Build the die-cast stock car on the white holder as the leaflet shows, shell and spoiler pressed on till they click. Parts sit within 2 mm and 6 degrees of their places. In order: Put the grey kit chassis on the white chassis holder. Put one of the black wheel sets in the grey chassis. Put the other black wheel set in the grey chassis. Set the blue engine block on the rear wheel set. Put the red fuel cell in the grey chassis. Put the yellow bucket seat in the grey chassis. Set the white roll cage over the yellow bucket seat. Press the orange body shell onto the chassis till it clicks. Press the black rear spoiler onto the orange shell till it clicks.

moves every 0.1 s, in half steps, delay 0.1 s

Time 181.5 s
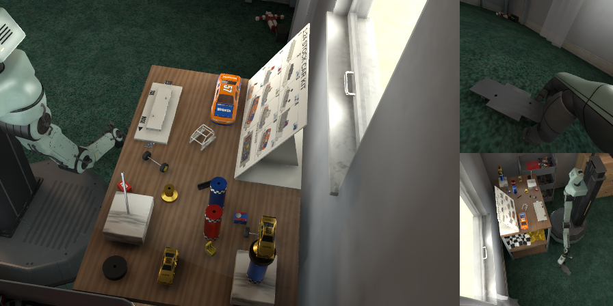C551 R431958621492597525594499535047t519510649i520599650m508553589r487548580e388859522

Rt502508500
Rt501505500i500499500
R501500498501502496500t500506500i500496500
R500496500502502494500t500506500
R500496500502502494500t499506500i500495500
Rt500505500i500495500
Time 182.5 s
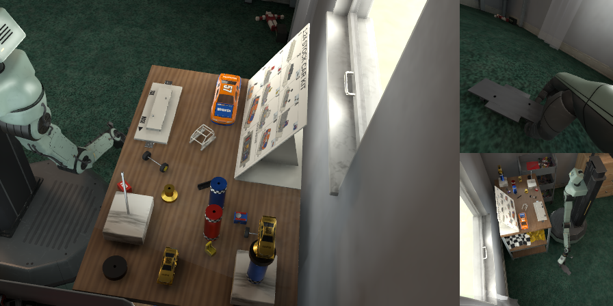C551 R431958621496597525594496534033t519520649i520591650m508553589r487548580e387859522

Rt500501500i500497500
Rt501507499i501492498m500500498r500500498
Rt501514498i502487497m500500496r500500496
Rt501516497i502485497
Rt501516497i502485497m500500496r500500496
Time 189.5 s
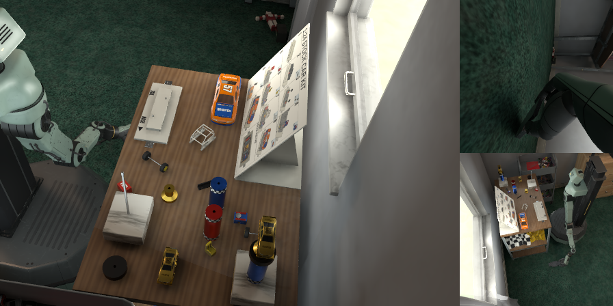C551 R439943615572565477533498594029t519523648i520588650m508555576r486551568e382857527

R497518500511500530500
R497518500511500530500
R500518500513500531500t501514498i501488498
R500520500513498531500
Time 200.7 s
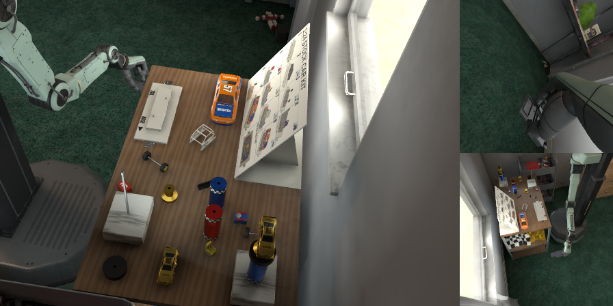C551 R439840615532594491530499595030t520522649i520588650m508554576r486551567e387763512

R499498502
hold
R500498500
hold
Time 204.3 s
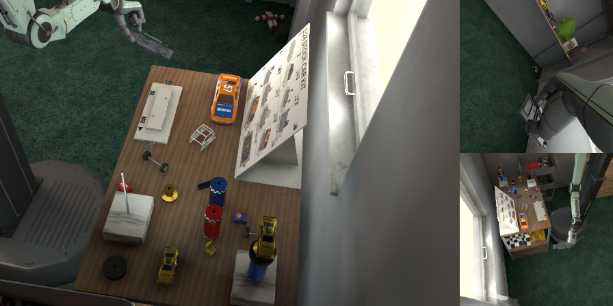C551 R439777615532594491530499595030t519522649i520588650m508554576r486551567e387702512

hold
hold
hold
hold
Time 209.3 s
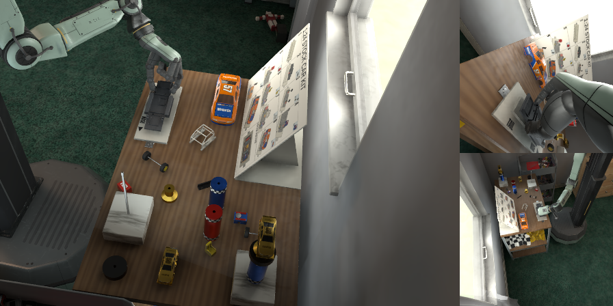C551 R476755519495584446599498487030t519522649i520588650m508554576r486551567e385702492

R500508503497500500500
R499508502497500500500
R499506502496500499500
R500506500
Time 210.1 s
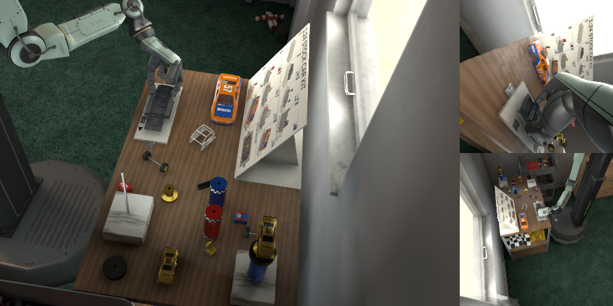C551 R476759519494581442599498487030t519522649i520588650m508554576r486551567e387702494

hold
hold
Rt503521496
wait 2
Rt501511498i501489498
Rt499500500i500499500
Rt500499500i500501500
hold
Rt501500500i500501500
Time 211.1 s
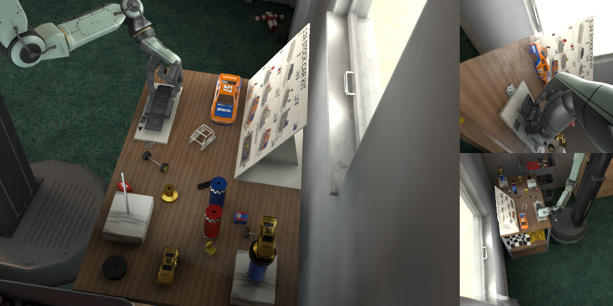C551 R476759520495581442599498487033t518520649i519589650m508554576r486551567e387702494

Rt500499500
Rt500495500i500505500m500500501r500500501
Rt501494500i501507500m500499506r500498506
Rt501497500i501505500m500500507r500499506
Ri500502500m500500507r500499506
Rt500501500m500500507r500499506
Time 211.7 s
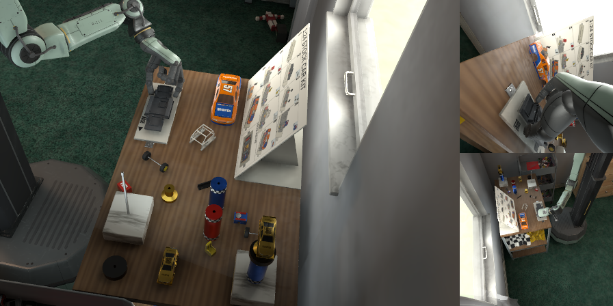C551 R476759519494581442599498487041t519515649i520596650m508554581r487550572e387702494

Rt500501500m500499506r500499506
Rm500499505
hold
hold
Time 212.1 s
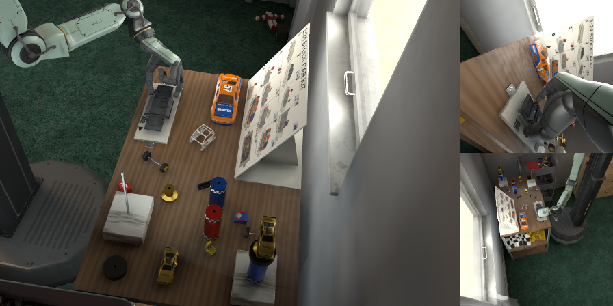C551 R476759519494581442599498487039t519516649i519596650m508553589r487549579e387702494

R499480494502500501500t500496500i500503500
R500460486508502503500t500493500i500507500
R498458464518506505500t500490500i500510500
R497468442526510508500t500489500i500511500
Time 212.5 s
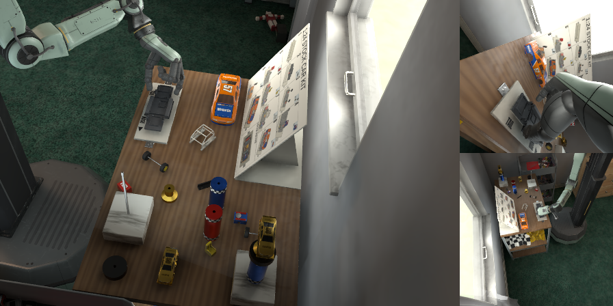C551 R476754517493583445599500486046t519512649i519601650m508553590r487549579e386702493

R495478433530514509500t500488500i500511500
R495482433533514509500i500508500
R495486433533514506500
R495490433532516503500
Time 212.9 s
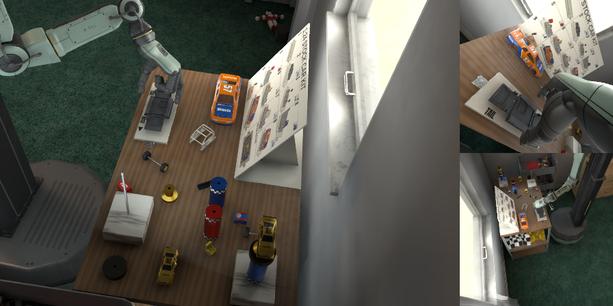C551 R474750504482593469597511478065t519499649i519613650m508553590r487549579e379703486

R494492435530516502500
R494492435530516499500
R493494437527516497500
R492496438526516494500
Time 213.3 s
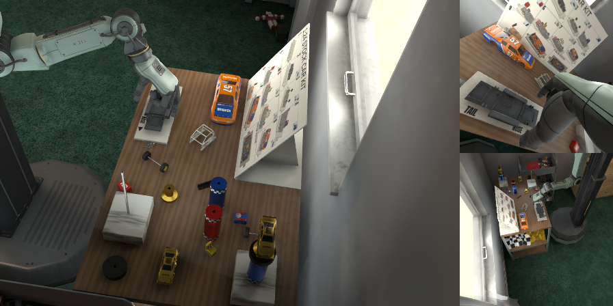C551 R473748492479597492594517471066t519498649i519614650m508553590r487549579e373703484

R490498437527516492500
R490498437526518491500
R490500437524518490500
R491502440524516487500
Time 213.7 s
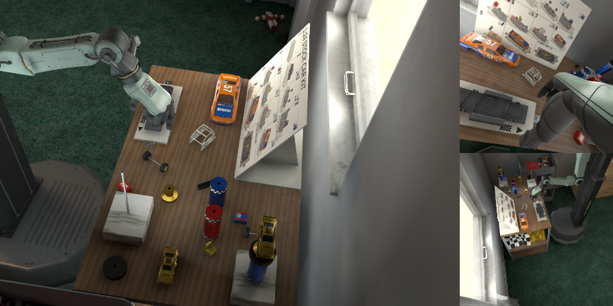C551 R471747479485598515591520463066t519498649i519614650m508553590r487549579e367702486

R491502440523516484500
R489502439521516483500
R489504439521516481500
R488506440521516481500
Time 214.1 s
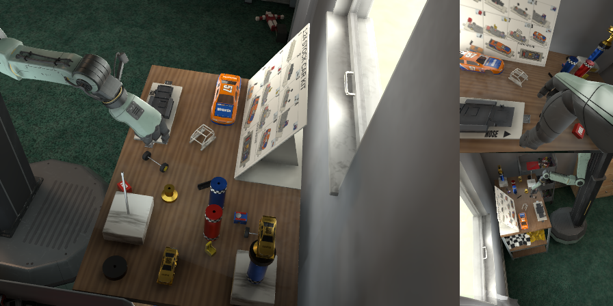C551 R470747465501593536588517455066t519498649i519614650m508553590r487549579e364702491

R486506439520516478500
R488508438519516477500
R489512439518514474500
R488516440517514473500
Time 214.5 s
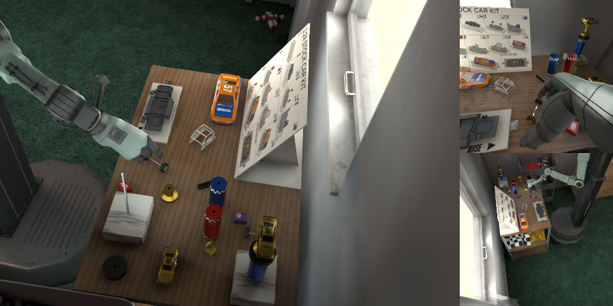C551 R468749452522584549584509447066t519498649i519614650m508553590r487549579e365702496

R487518445516512474500
R491520457511510481500
R496520471506508487500
R498514486
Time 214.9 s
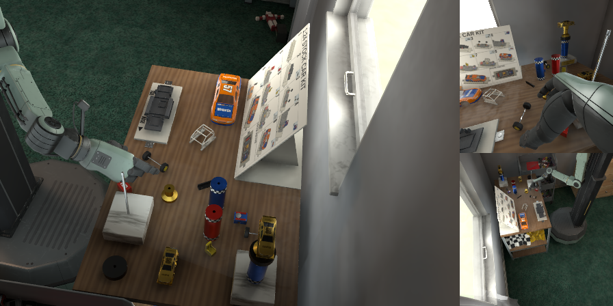C551 R466752441540573555580501440066t519498649i519614650m508553590r487549579e369702496

R498506496501500498500
hold
hold
hold
R517510521t500503500i500497500
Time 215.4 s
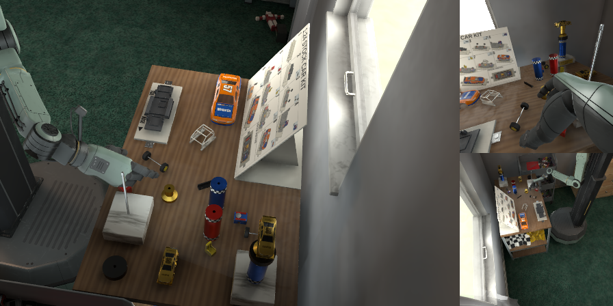C551 R466753440542572556580500440066t519498649i519614650m508553590r487549579e371702496

R533522540i500498500
R535530544t500509501i500491501m500500498r500500498
R530532538t500502500i500499500m500499500r500499501
R520532527t500505500i500495500r500499500
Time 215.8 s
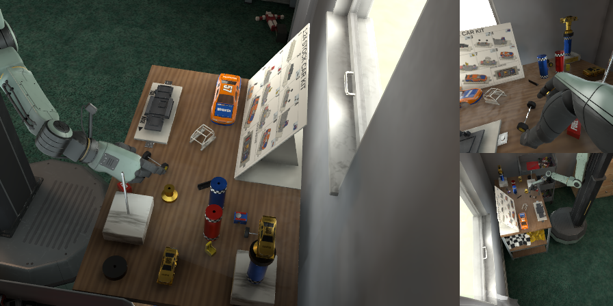C551 R472757447541572556580500440061t519502649i519611650m508553589r487549579e369702496

R511528515t500511500i501490500m500500497r500500498
R505516506t500498500i500502500m500500501r500500501
Rm500500501r500500501
Rt500492499i500508499
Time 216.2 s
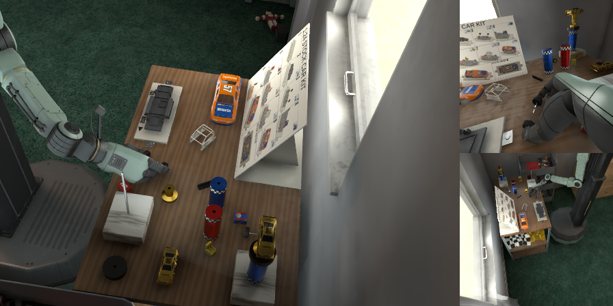C551 R475763451542572556580500440050t520509649i520603651m508552587r487548578e368702495

Ri500503499
Rt500499500
Ri500499500
hold
hold
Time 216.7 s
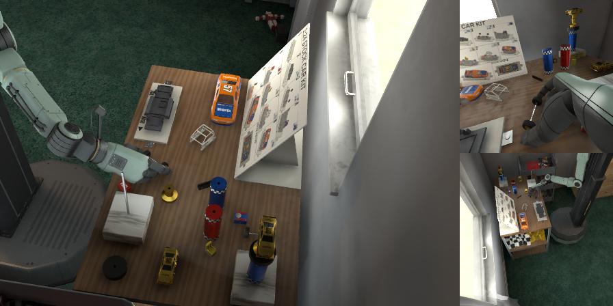C551 R475763451542572556580500440060t519502649i520610650m508552590r487548580e368702495

Rt500501500i500498500
Rt500504500i500494500
hold
R497500500t500504500i500494500
Rt500504500i500494500
hold
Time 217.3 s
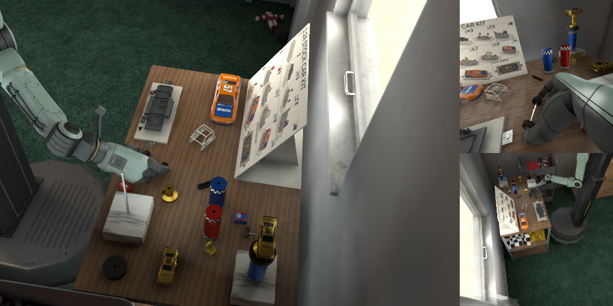C551 R474763451542572556580500440054t520506649i520604650m508552590r487548580e368702495

Rt500504500i500494500
Rt500502500i500497500
Rt500507500i501492500m500500497r500501498
Rt500512500i501488500m500499496r500500496
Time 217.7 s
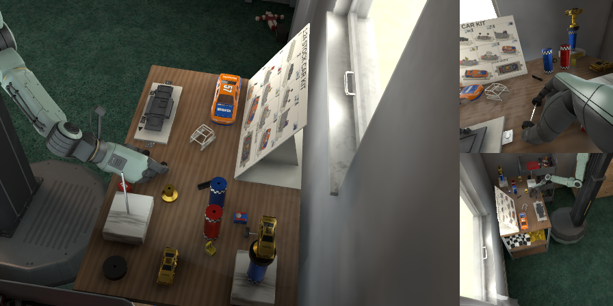C551 R474763451542572556580500440050t520507649i519600650m508552590r487548580e368702495

Rt500513500i501488500
Rt501514499i501486499m500500496r500500496
Rm500500496r500500497
Rm500500496r500500497
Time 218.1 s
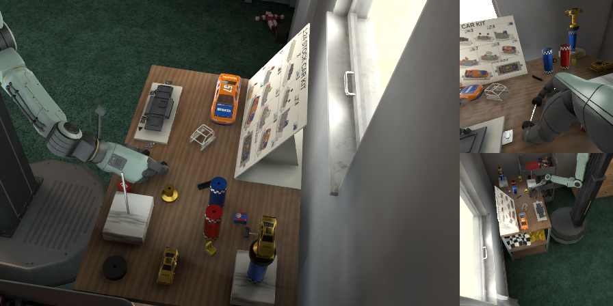C551 R474763451542572556580500440048t520508649i520599650m508552584r487549575e368702495

Rm500500496r500501497
hold
Rt500514500i501487499m500500496r500501497
hold
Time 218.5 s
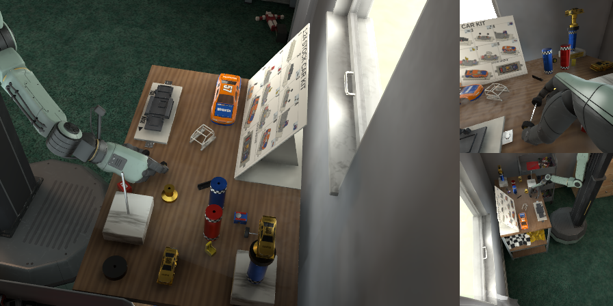C551 R474763451542572556580500440048t520508648i520599650m508552580r486550571e368702495

R502496501m500501497r500501497
R502482501
R499466504500498500500
R497454522503490500500m500502499r500501499
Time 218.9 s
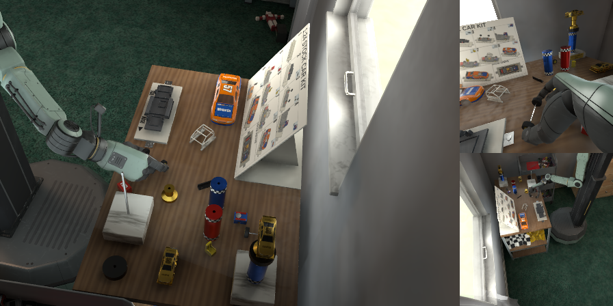C551 R475762451542572556580500440049t519508649i519599650m508552577r486550568e368702495

R497448542504482498500
R497454559506474495500
R497464574511470495500
R496476578511468495500
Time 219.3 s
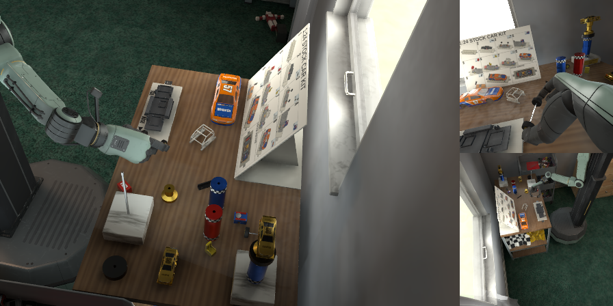C551 R474750462534569564588500453050t519508649i519599650m508554576r486551568e366702497

R496484578511466495500
R499494575512466496500
R499502570511470498500
R497512559508474499500
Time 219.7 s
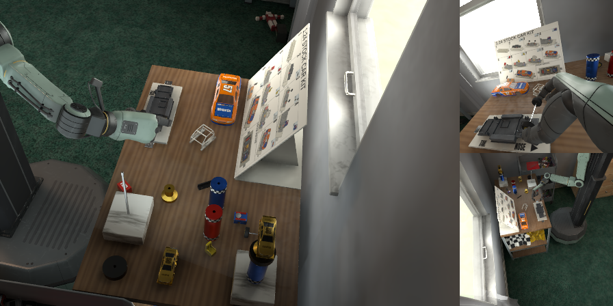C551 R472747479519563575597500476050t519508649i519599650m508554576r486551568e366702495

R497520547507480497500
R500526527506488499500
R500528510
R502518501
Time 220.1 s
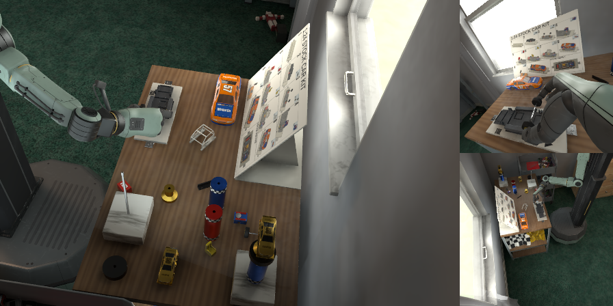C551 R472752488510560579599500488050t519508649i519599650m508554576r486551568e367702492

hold
R500500500
hold
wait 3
R508500496501500513500
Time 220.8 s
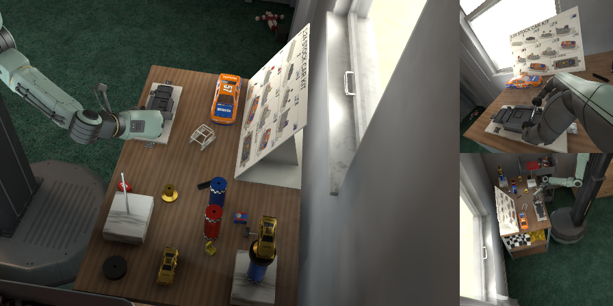C551 R472753488510560580599500488050t519508649i519599650m508554576r486551568e368702492

R514500490501500523500
R513504492501500520500
R504510498500500510500
R496508502
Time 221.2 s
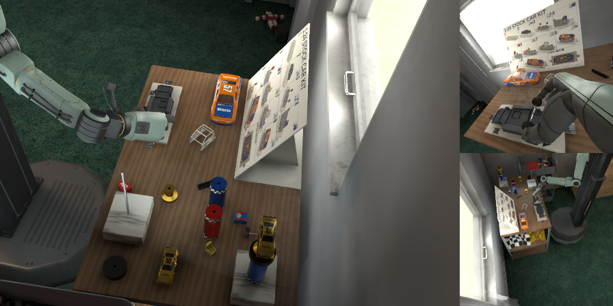C551 R474754487503560580598512488050t519508649i519599650m508554576r486551568e371703489

R492504501
R492506501499500492500
R494510501498500482500
R496512499498500482500
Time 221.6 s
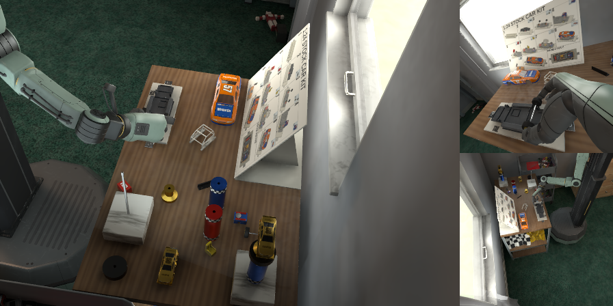C551 R473755487503560580599511488050t519508649i519599650m508554576r486551568e371703489

R498510499498500486500
R500508500499500492500
R499508502
R500510500
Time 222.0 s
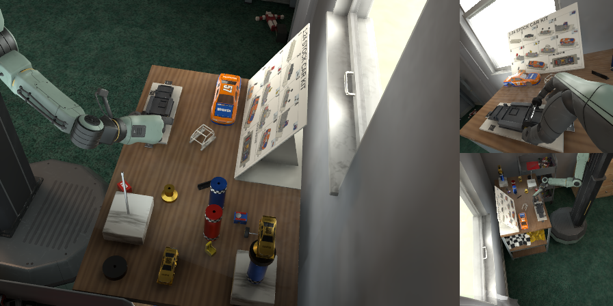C551 R472757487510561579599500488050t519508649i519599650m508554576r486551568e369703491

R500508500
R500506500
R500506500
hold
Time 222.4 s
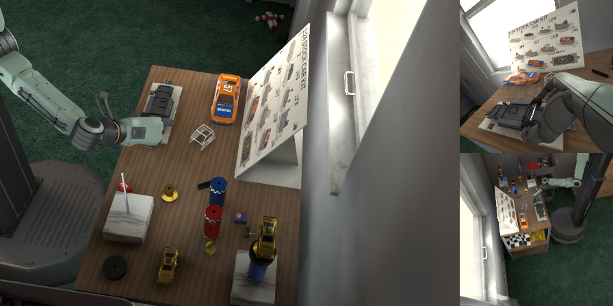C551 R472759487510560579599500488050t520508649i519599650m508554576r486551568e370703490

hold
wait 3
Rt500507500i501493500
Rt500499500i500499500
Ri500501500
